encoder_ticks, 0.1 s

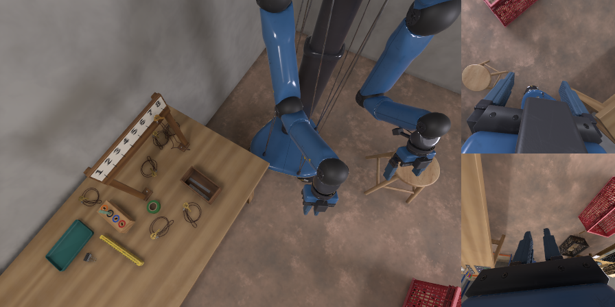R joints -31 38 82 -8 -103 15, 619 74 277, 33 3 -95, -23 97 -5, 24. L joints 25 -4 140 0 -113 0, 394 362 256, 35 16 -92, 42 -91 0, 94. Torso joints 760. Base. Camera 788 -95 1102, -33 -18 -93, -30 95 -8
1693,2479,2985,1953,879,2213,24,2333,2004,3640,2049,759,2047,94,760,0,0,2048

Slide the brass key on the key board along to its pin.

1696,2431,3071,1904,874,2114,13,2332,2004,3640,2049,759,2047,94,760,0,0,2048
